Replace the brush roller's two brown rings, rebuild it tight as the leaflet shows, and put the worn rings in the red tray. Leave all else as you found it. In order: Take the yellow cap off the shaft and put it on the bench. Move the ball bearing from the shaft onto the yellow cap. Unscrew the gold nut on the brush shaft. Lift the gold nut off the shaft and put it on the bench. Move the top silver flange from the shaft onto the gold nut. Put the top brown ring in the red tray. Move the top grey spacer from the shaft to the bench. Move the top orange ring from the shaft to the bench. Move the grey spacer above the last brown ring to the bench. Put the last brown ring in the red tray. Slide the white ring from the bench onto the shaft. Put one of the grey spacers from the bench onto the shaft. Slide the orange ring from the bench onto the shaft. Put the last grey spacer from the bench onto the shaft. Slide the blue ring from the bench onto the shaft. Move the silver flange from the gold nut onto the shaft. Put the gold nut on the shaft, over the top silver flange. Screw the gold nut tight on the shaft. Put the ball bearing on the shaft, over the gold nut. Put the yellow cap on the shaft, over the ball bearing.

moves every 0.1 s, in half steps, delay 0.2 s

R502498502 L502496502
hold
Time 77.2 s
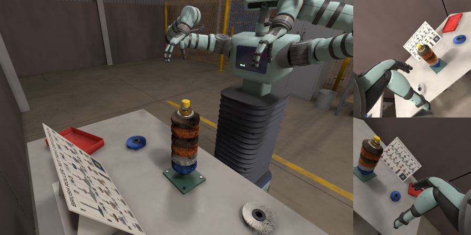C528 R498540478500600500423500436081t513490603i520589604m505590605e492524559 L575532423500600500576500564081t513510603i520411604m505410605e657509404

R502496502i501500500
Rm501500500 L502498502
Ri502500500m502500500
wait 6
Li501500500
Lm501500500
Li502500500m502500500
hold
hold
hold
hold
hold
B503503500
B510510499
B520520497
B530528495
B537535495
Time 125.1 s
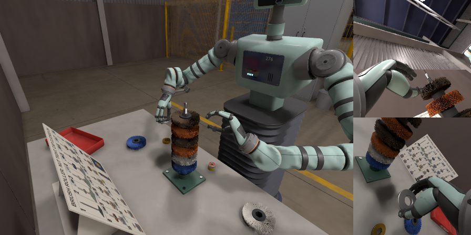C528 R484604446500600499448499415050t513507605i520570605m505570605e508583536 L525572385411508545511599505028t513480604i520440605m505440605e637581364

R507590541 L469496520499502504500
R507576524 L471496518
R504560511 L483498513
R502546502t500520497i499490499m500490498 Lt500497500i500503500m500503500
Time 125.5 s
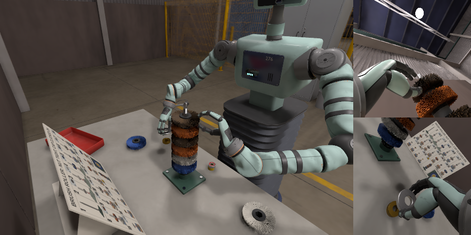C528 R485626458500600500448500415050t513507605i520570605m505570605e519589548 L518574390414500550500600500028t513481604i520440605m505440605e626584367

R502524500t500507500i500497500m500497500 L502496500t500494500i500506500m500505500
Rt500499500i500501500m500501500 Lm500505500
Rt500499500m500501500 Lt500501500i500506500m500505500
R502496500t500499500i500502500m500502500 Lt500499500i500502500m500501500
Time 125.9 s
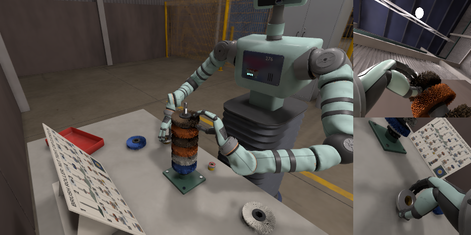C528 R485637459500600500448500415051t513506605i520570605m505570606e523592548 L516574392413500550500600500023t513479605i520443606m505443605e623584368

Rt500498500i500502500m500502500 Lt501489497i500505498m500503498
Rt500495500i500506500m500506500 Lt502478493i499507497m500506497
Rt500495500i500506500m500506500 Lt502474490i498511496m500510496
Rt500498500 Lt502476491
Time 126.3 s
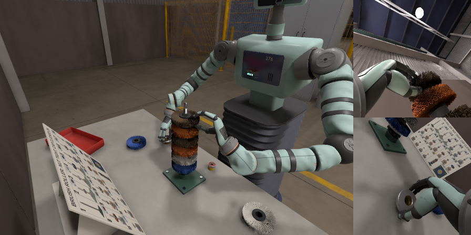C528 R485637459500600500448500415056t513504605i520572605m505572606e523592548 L516574392413500550500600500020t513478605i520446606m505446605e623584368

Li498512496m499511496
hold
hold
hold
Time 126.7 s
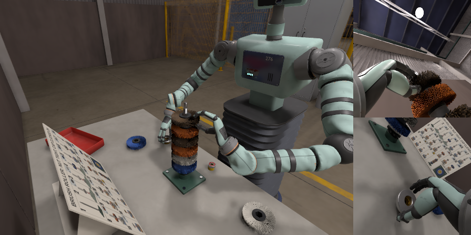C528 R485637459500600500448500415065t513500605i521578605m505578606e523592548 L516574392413500550500600500017t513476604i519446605m506446605e623584368

hold
R502498498 L505496497
hold
R502496498
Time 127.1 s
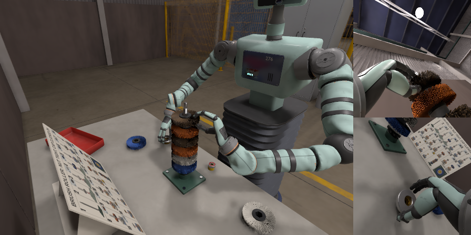C528 R485637459500600500448500415065t513500605i521578605m505578606e523592548 L516574392413500550500600500017t513476604i519446605m505446605e623584368

hold
hold
R502464500 L505472497
R503430497t500502500i499498500m500498500 L505444497
R505404487t500508500i499496500m500496500 L506424499
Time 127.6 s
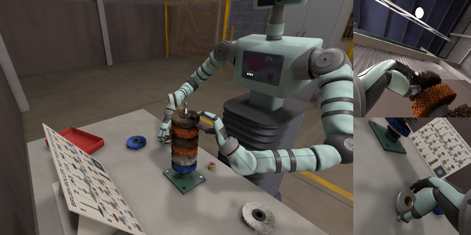C528 R485637459500600500448500415065t513500605i521578605m505578606e523593548 L516574391413500550500600500017t513476604i519446605m505446605e624584368

R506390475t500509500i500496500m500496500e457476474 L506418499
R505382460500502498500t500504500i500496500m500495500 L504424499
R507384450t500503500i500496500m500495500 L502438498
R506384444500502500500t500502500i500495500m500495500 L502464500
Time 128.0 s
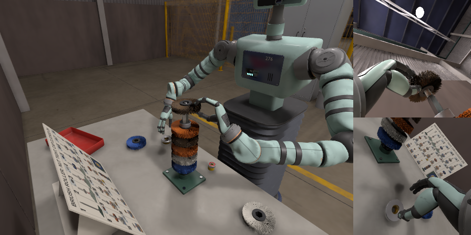C528 R486618456499600500447499415056t513506605i520575605m505575606e516588546 L516560391413500550500600500017t513476604i519446605m505446605e625580364

R507386440500504500500i500499500m500499499
R510388439t500510499i500496500m500495499
R510390437500504498500t500501500i500499500m500498500e450438411
R511390433t501509499i500494499m500494499e458434406
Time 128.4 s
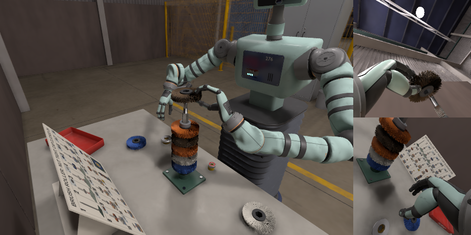C528 R487594444500600500445500416048t513509605i520570605m505570605e503578532 L516552391413500550500600500017t513476604i519446605m505446605e625577362

R512392431500504500500t500496500i501500500m500501500e466426406
R512394429498506500500i500501500e476420408
R512394427498506500500e486418409
R512396427498506500500e496418409
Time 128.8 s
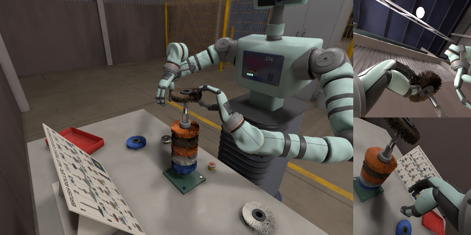C528 R488570429501600501443501418038t513516604i520566605m505565605e493563512 L516552391413500550500600500017t513476604i519446605m505446605e625577362

R515398425498506500500e508418410
R515398423498506500500m500501500e521420408
R516402422498508502500
R519406418498510502500
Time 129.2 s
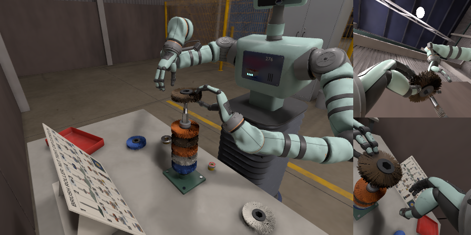C528 R491548412502600500439502421045t513510604i520568605m505568605e491544493 L516552391413500550500600500017t513476604i519446605m505446605e625577362

R519410416498510502500
R519422416498512502500
R522440423498514502500
R520478447497516503500
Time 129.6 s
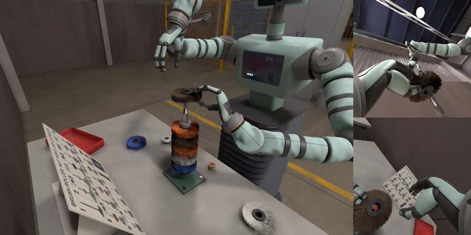C528 R494528394503600501434502425046t513510604i520568605m505569605e501524473 L516552391413500550500600500017t513476604i519446605m505446605e625577362

R516516475497516503500
R510558510497512503500
R505586540499510504500
R502592554500508502500
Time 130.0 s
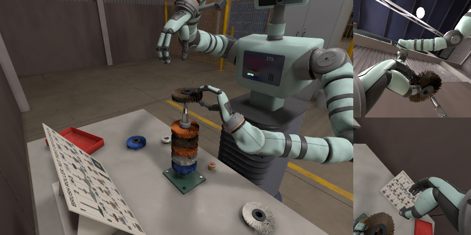C528 R498522381502600500425502433046t513510604i520568605m505569605e512516462 L517552391413500550500600500017t513476604i519446605m505446605e625577362

R502582554500506500500
R505548534
R508512512
L504496501
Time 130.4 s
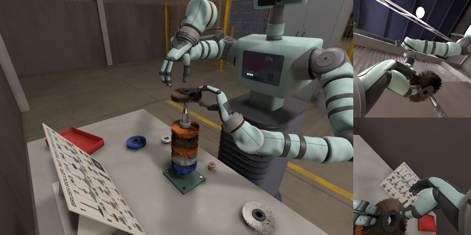C528 R499539389499600499422499438046t513510604i520568605m505569605e502530470 L516552391413500550500600500017t513476604i519446605m505446605e625577362

R504498501
hold
hold
hold
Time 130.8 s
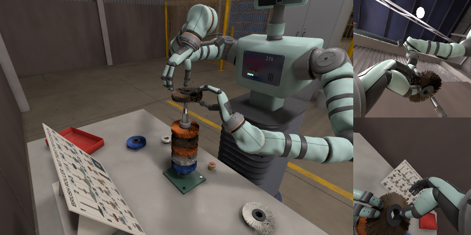C528 R500543391500600500421500438046t513510604i520568605m505569605e501532471 L517552391413500550500600500017t513476604i519446605m505446605e625577362

hold
hold
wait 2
R501496506 L499496506
hold
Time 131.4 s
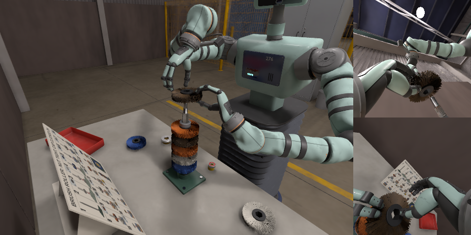C528 R500543391500600500421500438046t513510604i520568605m505569605e501532471 L516552391413500550500600500017t513476604i519446605m505446605e625577362

hold
hold
R504506501
R504516499
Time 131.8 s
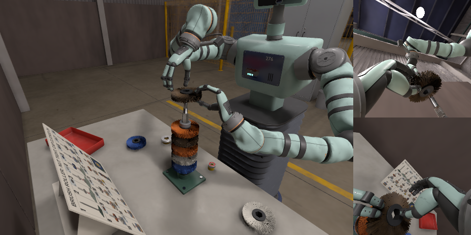C528 R500543392500600500421500438046t513510604i520568605m505569605e501532472 L516552391413500550500600500017t513476604i519446605m505446605e625577362

R502520500
R502522502
R501522504e503526497 Lt501476491i499511496m499511495
R501518504e502522498
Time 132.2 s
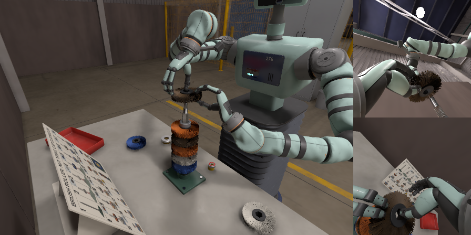C528 R500547391500600500421500438046t513510604i520568605m505569605e501534472 L516552391413500550500600500017t513476604i519446605m505446605e625577362

hold
hold
hold
Rt500506500i500494500m500495500
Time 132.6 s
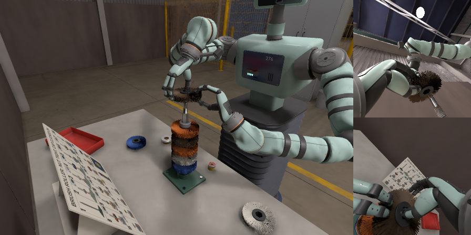C528 R500551391500600500421500438046t513510604i520568605m505569605e501537472 L516552391413500550500600500017t512476604i519446605m504446605e625577362

Rt500512500i500489500m500489500
Rt500512500i500488500m500488500
Rt500501500i500501500m500501500
Rt501510498i499498499m500500499
Rt501520495i499494498m500496497
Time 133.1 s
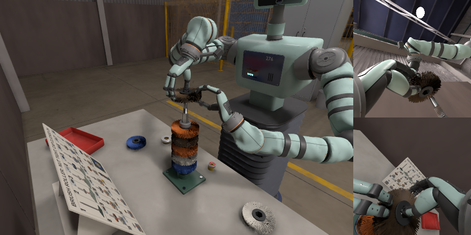C528 R500551391500600500421500438033t513515605i520561606m505561606e501537472 L516552391413500550500600500017t512476604i519446605m504446605e625577362

Rt502522494i499490498m500492497
Rt502524493i499487497m500490497
Ri499486497m500489497
hold
Ri498487497
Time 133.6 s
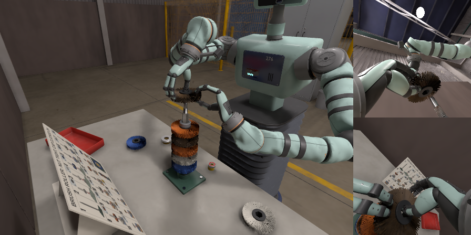C528 R500551391500600500421500438031t513518604i521562605m505561604e501537472 L516552391413500550500600500017t512476604i519446605m504446605e625577362

Rt502524493
hold
Lt501488497i500506499m500506498
Lt501500500i500501500m500501500
Lt500501500i500499500m500499500
Rt502521494i499489498m499491498 Lt500501500i500498500m500498500
Rt501517496i499491498m499493499 Lt500501500i500497500m500498500
Lt500502500i500497500m500497500
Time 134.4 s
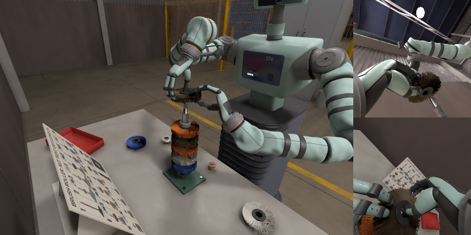C528 R500551391500600500421500438031t513517604i520561605m506561604e501537472 L516552391413500550500600500021t512479605i520445605m504445605e625577362

Lt500504500i500495500m500495500
Lm501496500
Lt501502500
hold
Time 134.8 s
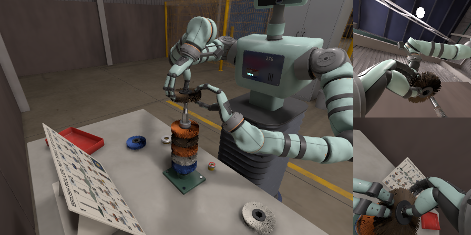C528 R500551391500600500421500438032t513517604i520562605m505561605e501537472 L516552391413500550500600500028t512481605i520441606m504440605e625577362

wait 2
L525498489
L544498477
L535496483
R499498506
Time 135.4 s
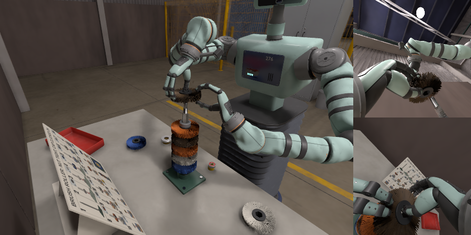C528 R500551391500600500421500438032t513517604i520562605m505561605e501537472 L518552390413500550500600500031t513482605i520439606m505439605e627577361

R483498523
R466498543
R451498563
R440502577t501518495i498490498m500492497
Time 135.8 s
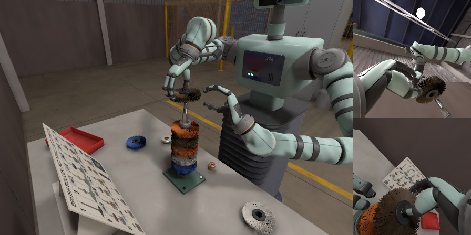C528 R499551393500600500421500438032t513517604i520562605m505561605e500538474 L522552387413500550500600500031t513482605i520439606m505439605e631576360

R439516580t502521494i498489497m500491497
R445530582t502523493i498487497m500490496e475542576
R447538580t502524493e483546576
R450540577i499487497e489542575
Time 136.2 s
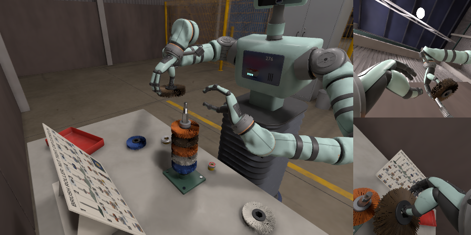C528 R487553408500600499421499438032t513517604i520562605m505561605e493542489 L522552388413500550500600500031t513482605i520439606m505439605e631576360

R459532564e494532562
R471520549
R486508527
Rt501521494i499489498m500492498
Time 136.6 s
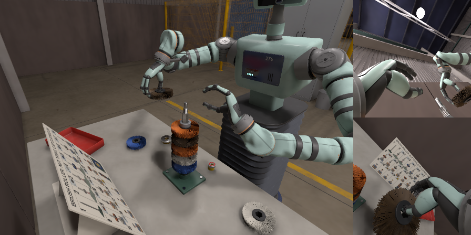C528 R476562424500600499421499438031t513517604i520561605m505561605e490551505 L522552388413500550500600500031t513482605i520439606m505439605e631576360

Rt501519495i499490498m501493498 L502498500
R502496500t501517496
Rm500493498
hold
